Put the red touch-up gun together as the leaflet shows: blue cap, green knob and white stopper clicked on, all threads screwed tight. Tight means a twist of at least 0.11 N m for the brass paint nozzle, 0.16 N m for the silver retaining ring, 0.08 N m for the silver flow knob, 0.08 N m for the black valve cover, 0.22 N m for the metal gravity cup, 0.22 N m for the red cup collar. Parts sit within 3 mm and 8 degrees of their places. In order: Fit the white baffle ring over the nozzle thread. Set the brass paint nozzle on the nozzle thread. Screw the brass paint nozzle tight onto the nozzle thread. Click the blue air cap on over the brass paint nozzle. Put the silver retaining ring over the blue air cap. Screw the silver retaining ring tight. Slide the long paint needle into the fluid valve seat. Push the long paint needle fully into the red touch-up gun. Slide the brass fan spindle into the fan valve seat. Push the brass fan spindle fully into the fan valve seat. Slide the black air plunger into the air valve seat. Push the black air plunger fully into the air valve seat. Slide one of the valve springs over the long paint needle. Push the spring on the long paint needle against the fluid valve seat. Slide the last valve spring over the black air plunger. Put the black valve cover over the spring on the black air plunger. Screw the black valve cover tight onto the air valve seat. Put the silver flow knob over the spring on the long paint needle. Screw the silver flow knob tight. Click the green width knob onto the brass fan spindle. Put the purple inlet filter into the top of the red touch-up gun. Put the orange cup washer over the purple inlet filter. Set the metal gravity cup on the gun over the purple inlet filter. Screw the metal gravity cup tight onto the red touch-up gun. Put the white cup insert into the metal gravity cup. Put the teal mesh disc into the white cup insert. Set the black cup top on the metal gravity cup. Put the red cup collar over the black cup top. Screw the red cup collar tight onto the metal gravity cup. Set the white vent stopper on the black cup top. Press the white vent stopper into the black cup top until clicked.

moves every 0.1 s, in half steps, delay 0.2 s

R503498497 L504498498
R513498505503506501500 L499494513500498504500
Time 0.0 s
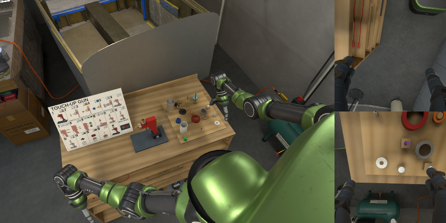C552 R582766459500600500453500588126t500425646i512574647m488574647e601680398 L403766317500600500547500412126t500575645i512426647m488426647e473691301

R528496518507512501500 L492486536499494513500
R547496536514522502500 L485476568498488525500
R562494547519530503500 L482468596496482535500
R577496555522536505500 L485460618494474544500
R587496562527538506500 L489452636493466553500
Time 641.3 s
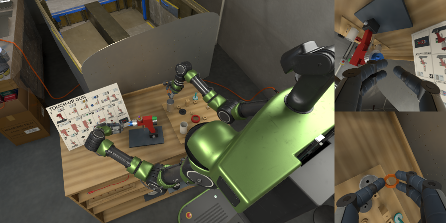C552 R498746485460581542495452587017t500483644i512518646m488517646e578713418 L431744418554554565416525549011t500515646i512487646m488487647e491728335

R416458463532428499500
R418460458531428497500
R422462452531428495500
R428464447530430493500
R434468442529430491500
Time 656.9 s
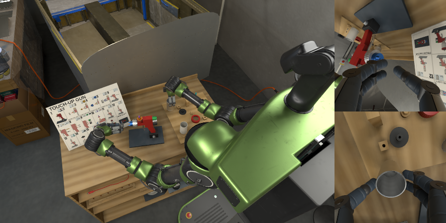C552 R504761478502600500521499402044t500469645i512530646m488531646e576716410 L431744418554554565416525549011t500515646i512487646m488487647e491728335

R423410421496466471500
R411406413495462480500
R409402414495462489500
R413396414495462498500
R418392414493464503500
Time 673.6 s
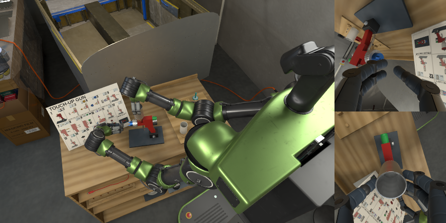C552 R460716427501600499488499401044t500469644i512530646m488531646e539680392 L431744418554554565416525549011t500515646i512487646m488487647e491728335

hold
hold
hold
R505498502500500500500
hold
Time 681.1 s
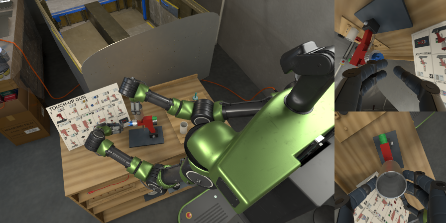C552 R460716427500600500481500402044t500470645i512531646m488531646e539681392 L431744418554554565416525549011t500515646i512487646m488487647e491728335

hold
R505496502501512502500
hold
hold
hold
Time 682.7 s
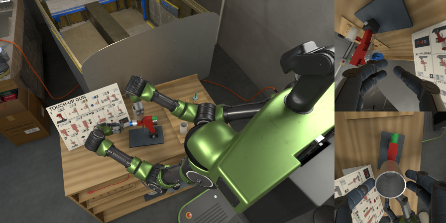C552 R459716427501600499555499416056t500463645i512536646m488537647e546694393 L431744418554554565416525549011t500515646i512487646m488487647e491728335

R503498501501454502500
R504498498
hold
hold
hold
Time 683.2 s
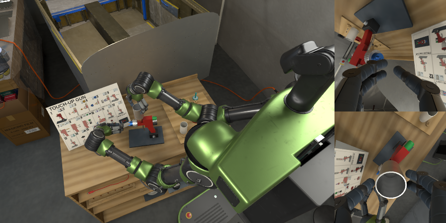C552 R459716427500600500582500443056t500463645i512536646m488537647e549697395 L431744418554554565416525549011t500515646i512487646m488487647e491728335

R504498500500502500500t500505500i500495500m500495500
hold
R504498500500504500500m500495500
R504498498500508500500t500501500i500500501m500499500
R504498498500532500500t500504500i500498500m500497500
R504498498500560500500t500509499i500494499m500493499
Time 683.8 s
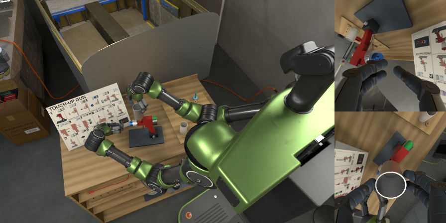C552 R459716427501600500581500441049t500466645i512532647m488532647e549697395 L431744418554554565416525549011t500515646i512487646m488487647e491728335

R504498498500584500500t500513497i500490498m500490498
R504498500500596500500i500492498
R504498500502600499500t500513497i500490498m500489498
R504498500502600499500
R504496500503600501500
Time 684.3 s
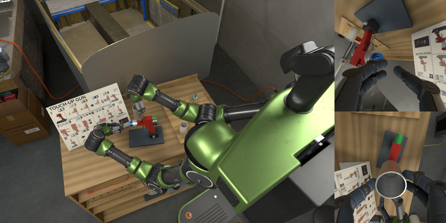C552 R460716427501600499538499407044t500469645i512530646m488531647e545692393 L431744418554554565416525549011t500515646i512487646m488487647e491728335

R504496500503600501500
R504498500503600501500
R504496500502596499500
R505496502502568499500
R505496502502538499500
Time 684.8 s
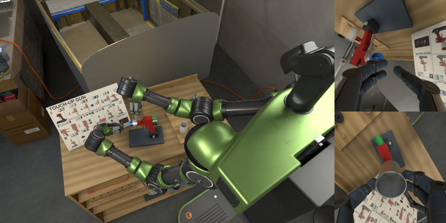C552 R460716427500600500468500405044t500469645i512530646m488531647e537677393 L431744418554554565416525549011t500515646i512487646m488487647e491728335

hold
hold
hold
hold
Rt500506499i500495499m500494499
R503498503498490501500t500499500i500499500m500499500
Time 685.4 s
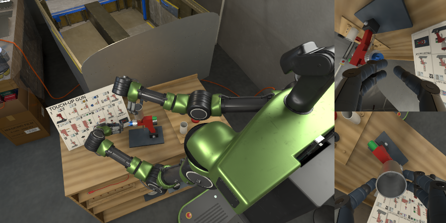C552 R460716427501600500452501412044t500470645i512531646m488532647e535671393 L431744418554554565416525549011t500515646i512487646m488487647e491728335

R503498501498458501500t500498500i500501500m500501500
R503498501498420501500t500497500i500502500m500502500
R504500498500390500500t500496500i500503500m500504500
R505498498501378502500i500503500m500504500
R505498498501374502500t500497500m500503500
R504498498501374502500t500498500m500501500
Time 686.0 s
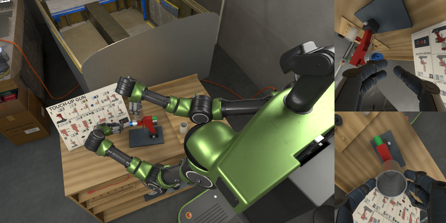C552 R459716427501600499494499400052t500466645i512534647m488535647e541685392 L431744418554554565416525549011t500515646i512487646m488487647e491728335

R504498500501374502500t500498500
R503498501501382502500i500501500
R503498501501416502500
R503496501501454502500
R504498498
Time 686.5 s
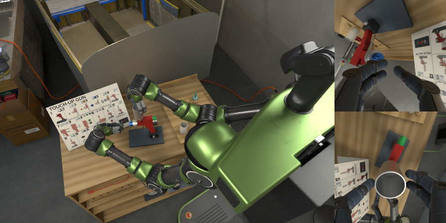C552 R459716427501600500574500433056t500463645i512536647m488537647e549697395 L431744418554554565416525549011t500515646i512487646m488487647e491728335

hold
hold
hold
Rt500505501i500495500m500495500
R504498500500502500500
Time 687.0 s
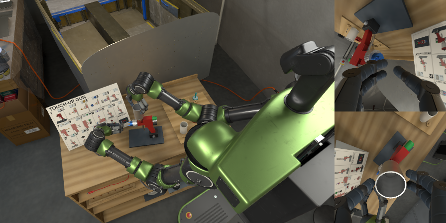C552 R459716427500600501582500442056t500463645i512536647m488537647e549698395 L431744418554554565416525549011t500515646i512487646m488487647e491728335

R504498498500504500500t500505500i500495500m500495500
R504498498500510500500t500501500i500499500m500499500
R504498498500532500500t500505499i500497499m500496499
R504498500500560500500t500510498i500494499m500493499
R504498500500584500500t500513497i500491498m500490498
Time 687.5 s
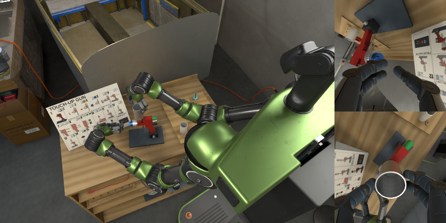C552 R459716427501600500578500437048t500467646i512532647m488532647e549697395 L431744418554554565416525549011t500515646i512487646m488487647e491728335

R504498500500596500500
R504496500500600500500t500513497i500490498m500489498
R504496500502600499500
R504496500502600499500
R504496500502600499500
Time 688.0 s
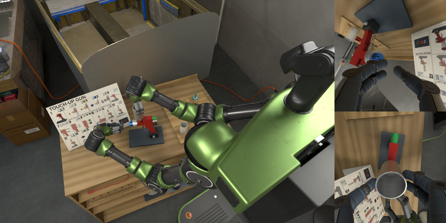C552 R460716427501600499524499403044t500469645i512530646m488531647e543690392 L431744418554554565416525549011t500515646i512487646m488487647e492728335

R504496500503600501500
R505496502503594501500
R505496502503568501500
hold
R503496503500514500500
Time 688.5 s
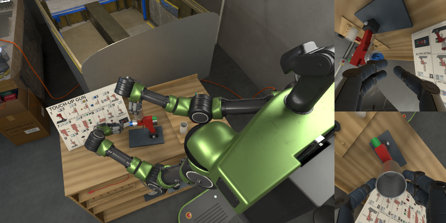C552 R460716427501600500458500409044t500469645i512531646m488531647e536674393 L431744418554554565416525549011t500515646i512487646m488487647e491728335

hold
hold
hold
hold
R504498500500500500500
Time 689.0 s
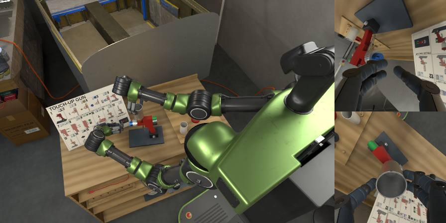C552 R460716427501600500452500412044t500469645i512531646m488531647e535671393 L431744418554554565416525549011t500515646i512487646m488487647e491728335

hold
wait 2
Rt500511497
R505498502501496502500t500505499i500495499m500495499
R503496503501488502500t500499500i500501500m500501500
R503496503501456502500t500498500i500502500m500502500
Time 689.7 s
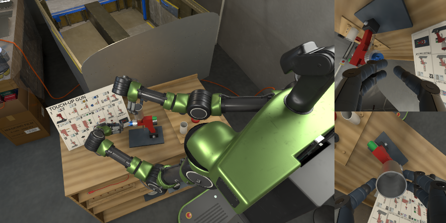C552 R460716427501600500452500412045t500469645i512531646m488532647e535671393 L431744418554554565416525549011t500515646i512487646m488487647e491728335

R503498501498420501500t500497500i500502500m500502500
R504500498498390501500t500496500i500503500m500503500
R505498498500378500500t500496500i500503500m500504500
R505498498501376502500m500503500
R504498498501374502500t500497500i500501500
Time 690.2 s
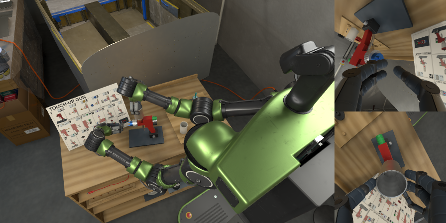C552 R459716427501600499504499400053t500465645i512535646m488535647e541685392 L431744418554554565416525549011t500515646i512487646m488487647e491728335

R504498498501374502500
R504498498501382502500
R504498498501416502500
R504498500501454502500
R504498498
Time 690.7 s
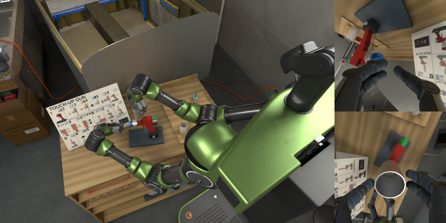C552 R460716427501600500577499437057t500462645i512536646m488537647e549697395 L431744418554554565416525549011t500515646i512487646m488487647e491728335

hold
hold
hold
R504498500500502500500t500505500i500495500m500495500
hold
R504498500500504500500i500495500m500495500
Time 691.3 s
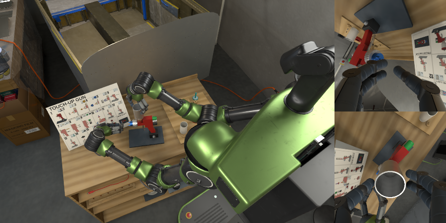C552 R459716427500600500582500442056t500463645i512536646m488536647e549698395 L431744418554554565416525549011t500515646i512487646m488487647e491728335

R504498498500508500500t500504500i500496500m500495500
R504498498500532500500t500503500i500498500m500498500
R504498498500560500500t500507499i500496499m500495499
R504498498500584500500t500512497i500493498m500492498
R504498500500596500500i500493498m500492498
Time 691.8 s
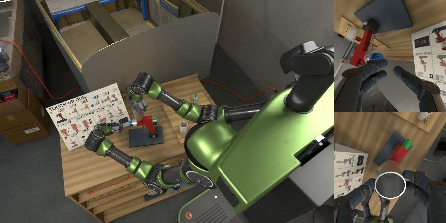C552 R460716427500600500572500431047t500467645i512531646m488532647e548697394 L431744418554554565416525549011t500515646i512487646m488487647e491728335

R504496500502600499500t500513497i500491498m500490498
R504496500502600499500
R504496500502600499500
R505496502503600501500
R505496502503600501500
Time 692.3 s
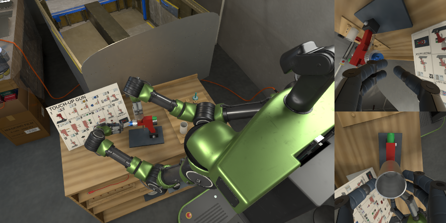C552 R460716427501600499510499401044t500469645i512530646m488531646e542687392 L431744418554554565416525549011t500515646i512487646m488487647e492728335

R505496502503596501500
R505496502502568499500
R505496502500538500500
hold
hold
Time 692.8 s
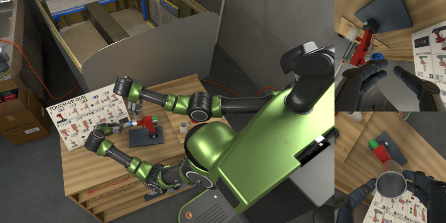C552 R460716427501600500454500411044t500469645i512530646m488531646e536672393 L431744418554554565416525549011t500515646i512487646m488487647e491728335

hold
hold
R503496503500498500500t500507499i500494499m500493499
R503496503500490500500t500501500i500499500m500499500
R503496501500458500500t500499500i500501500m500501500
R503498501501420502500t500497500i500502500m500502500
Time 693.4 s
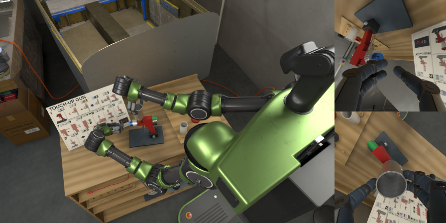C552 R460716427501600500453500412045t500469645i512531646m488532647e535671393 L431744418554554565416525549011t500515646i512487646m488487647e491728335

R504498498500390500500t500496500i500502500m500503500
R505498498500378500500t500496500i500503500m500503500
R505498498500374500500
R504498498499374503500t500498500
R504498498499374503500t500498500
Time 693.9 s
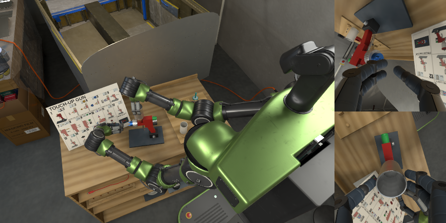C552 R460716427501600499521499402053t500465645i512535646m488536647e543689392 L431744418554554565416525549011t500515646i512487646m488487647e491728335

R502498499499382503500
R502498499501416502500
R503498501501454502500
Rt500499501
hold
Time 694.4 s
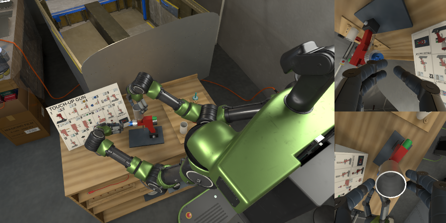C552 R459716427501600500581499441056t500463645i512536646m488536647e549697395 L431744418554554565416525549011t500515646i512487646m488487647e491728335

hold
hold
R504498500500502500500t500505500i500495500m500495500
hold
R504498498500504500500t500505500m500495500
R504498498500508500500t500502500i500499500m500499500
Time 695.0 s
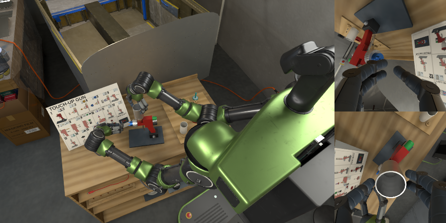C552 R459716427501600500581499442051t500465646i512533646m488533647e549697395 L431744418554554565416525549011t500515646i512487646m488487647e491728335

R504498498500534500500t500505499i500497500m500496499
R504498500500560500500t500510498i500493499m500493499
R504498500500584500500t500513497i500491498m500490498
R504498500502594499500m500490498
R504496500502600499500t500513497i500490498m500488498
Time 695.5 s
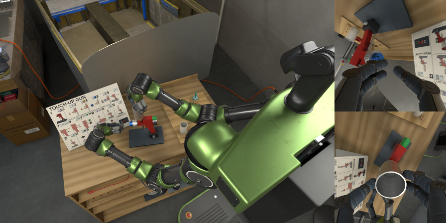C552 R459716427501600499562499422045t500468645i512530646m488531647e547695394 L431744418554554565416525549011t500515646i512487646m488487647e491728335

R504496500503600501500
R503496501503600501500
R503496503503600501500
R503496503502600499500
R505496502502596499500
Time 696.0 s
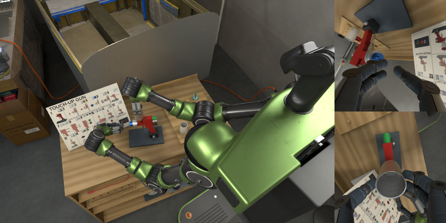C552 R460716427500600499496499400044t500469645i512530646m488531647e540684392 L431744418554554565416525549011t500515646i512487646m488487647e491728335

R505496502502570499500
hold
hold
hold
hold
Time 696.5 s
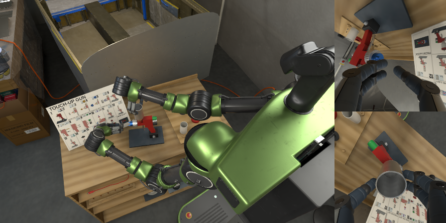C552 R460716427501600500453500412044t500469645i512530646m488531647e535671393 L431744418554554565416525549011t500515646i512487646m488487647e491728335

hold
hold
hold
R506498499500500500500
hold
hold
hold
R506498499500500500500
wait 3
R505496502500496500500t500509498i500492498m500490498
R503496503501488502500t500504499i500497499m500496499
R503496503501456502500t500499500i500501500m500501500
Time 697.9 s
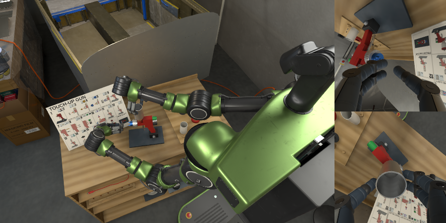C552 R460716427501600500451500413044t500469645i512531646m488532647e535671393 L431744418554554565416525549011t500515646i512487646m488487647e492728335

R503496501499420503500t500498500i500502500m500502500
R503498501498390501500t500497500i500502500m500503500
R504498498500378500500t500496500i500503500m500504500
R504500498500374500500t500495500i500503500m500503500
R503498497501374502500
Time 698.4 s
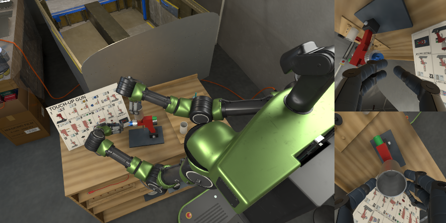C552 R459716427500600499494499400050t500467645i512534646m488534647e541685392 L431744418554554565416525549011t500515646i512487646m488487647e491728335

R504498498501374502500
R504498498501382502500
R504498500501416502500
R503498501501454502500
hold
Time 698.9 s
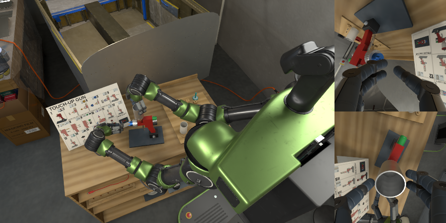C552 R459716427501600500574499433056t500462645i512536646m488537647e548697395 L431744418554554565416525549011t500515646i512487646m488487647e491728335

hold
hold
hold
R506498499500502500500t500505500i500495500m500495500
hold
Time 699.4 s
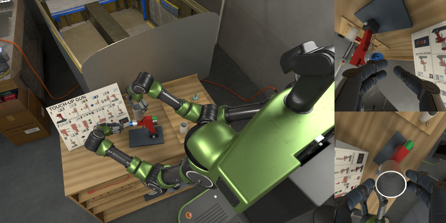C552 R459716427500600500582500443057t500462645i512536646m488537647e549697395 L431744418554554565416525549011t500515646i512487646m488487647e491728335

R504498498500504500500i500495500m500495500
R504498498500508500500t500501500i500499500m500499500
R504498498500532500500t500504499i500498499m500497499
R504498500500560500500t500508499i500495499m500494499
R504498500500584500500t500513497i500491498m500491498
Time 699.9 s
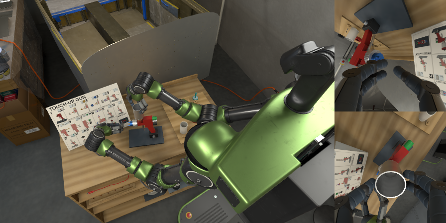C552 R459716427501600500578500438048t500466645i512532646m488532647e549697395 L431744418554554565416525549011t500515646i512487646m488487647e491728335

R504498500500596500500
R504496500502600499500t500513497i500490498m500490498
R504496500502600499500
R504496500502600499500
R505496502503600501500
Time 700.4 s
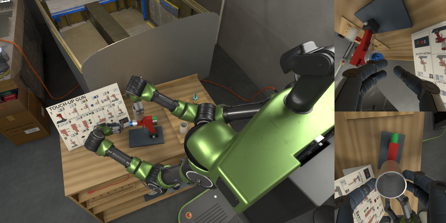C552 R459716427501600499524499403045t500469645i512530646m488531646e543689392 L431744418554554565416525549011t500515646i512487646m488487647e491728335

R505496502503600501500
R505496502503596501500
R505496502502568499500
R505496502502538499500
hold
